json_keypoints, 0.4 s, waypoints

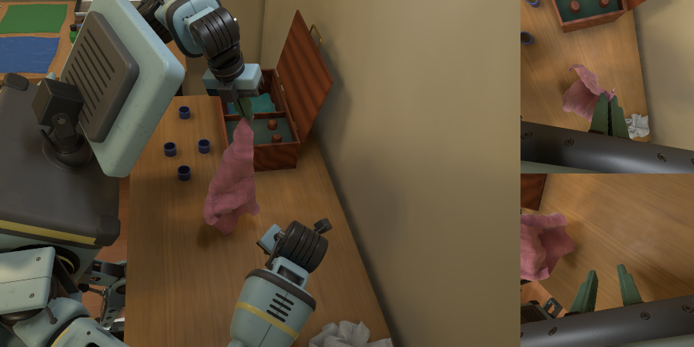R 529 -169 172, -3 44 -90, 65 -67 -36, 30. L 496 73 377, 32 1 -95, 83 -48 28, 2. Base. Camera 353 -606 959, 18 64 -74, 98 -19 7
{"right": {"points": [533.4, -222.5, 279.3, 513.1, -152.8, 180.7, 545.6, -185.9, 163.1]}, "left": {"points": [457.3, 72.1, 490.4, 505.1, 67.8, 379.9, 486.7, 78.3, 373.7]}, "base": [0.0, 0.0, 0.000]}

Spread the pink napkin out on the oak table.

{"right": {"points": [556.1, -223.5, 275.6, 534.4, -143.8, 185.1, 567.9, -173.8, 164.2]}, "left": {"points": [453.1, 70.7, 544.5, 514.1, 69.7, 440.5, 494.5, 77.5, 431.5]}, "base": [-0.1, -0.3, 0.000]}
